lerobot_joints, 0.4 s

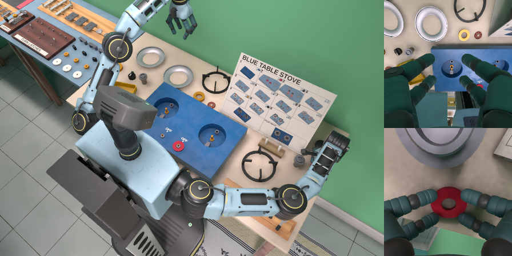R joints 76 59 -78 58 84 -87 -25, 533 -498 -5, -1 0 -100, 92 40 0, 26, tips 19 -20 109, 19 22 109, -19 21 109, -19 -20 109. L joints 135 6 -140 31 -33 110 -75, 555 190 355, 0 0 -100, 0 -100 0, 36, tips 19 26 131, 19 -26 131, -19 -26 131, -19 26 131. Torso joints 582. Base. Camera -146 -413 1120, 41 34 -85, 60 -80 -3
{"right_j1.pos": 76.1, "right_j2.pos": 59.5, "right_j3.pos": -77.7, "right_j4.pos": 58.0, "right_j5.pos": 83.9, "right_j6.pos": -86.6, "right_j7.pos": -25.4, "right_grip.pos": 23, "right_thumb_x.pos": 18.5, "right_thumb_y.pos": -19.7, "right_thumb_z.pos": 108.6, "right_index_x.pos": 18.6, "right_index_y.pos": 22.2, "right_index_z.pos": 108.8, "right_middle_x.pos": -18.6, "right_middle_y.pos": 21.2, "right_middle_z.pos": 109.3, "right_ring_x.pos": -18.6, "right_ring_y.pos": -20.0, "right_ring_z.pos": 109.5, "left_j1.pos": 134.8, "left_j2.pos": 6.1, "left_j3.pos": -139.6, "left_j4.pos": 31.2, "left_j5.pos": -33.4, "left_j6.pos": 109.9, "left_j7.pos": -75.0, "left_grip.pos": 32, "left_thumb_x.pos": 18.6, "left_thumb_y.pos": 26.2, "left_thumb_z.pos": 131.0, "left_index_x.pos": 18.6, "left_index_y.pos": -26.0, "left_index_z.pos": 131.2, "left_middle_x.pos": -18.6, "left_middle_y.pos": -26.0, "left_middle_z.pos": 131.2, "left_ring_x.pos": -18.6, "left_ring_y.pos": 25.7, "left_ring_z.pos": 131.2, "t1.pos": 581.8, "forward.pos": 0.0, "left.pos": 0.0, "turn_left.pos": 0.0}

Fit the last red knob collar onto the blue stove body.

{"right_j1.pos": 77.9, "right_j2.pos": 60.4, "right_j3.pos": -77.1, "right_j4.pos": 59.8, "right_j5.pos": 83.7, "right_j6.pos": -89.3, "right_j7.pos": -24.5, "right_grip.pos": 10, "right_thumb_x.pos": 18.5, "right_thumb_y.pos": -15.4, "right_thumb_z.pos": 106.4, "right_index_x.pos": 18.6, "right_index_y.pos": 14.8, "right_index_z.pos": 105.5, "right_middle_x.pos": -18.6, "right_middle_y.pos": 14.6, "right_middle_z.pos": 105.5, "right_ring_x.pos": -18.6, "right_ring_y.pos": -13.6, "right_ring_z.pos": 105.7, "left_j1.pos": 134.9, "left_j2.pos": 6.2, "left_j3.pos": -139.6, "left_j4.pos": 31.4, "left_j5.pos": -33.4, "left_j6.pos": 109.8, "left_j7.pos": -74.9, "left_grip.pos": 32, "left_thumb_x.pos": 18.6, "left_thumb_y.pos": 26.4, "left_thumb_z.pos": 131.4, "left_index_x.pos": 18.6, "left_index_y.pos": -26.5, "left_index_z.pos": 131.5, "left_middle_x.pos": -18.6, "left_middle_y.pos": -26.5, "left_middle_z.pos": 131.5, "left_ring_x.pos": -18.6, "left_ring_y.pos": 25.6, "left_ring_z.pos": 131.2, "t1.pos": 581.8, "forward.pos": -0.1, "left.pos": 0.1, "turn_left.pos": 0.0}
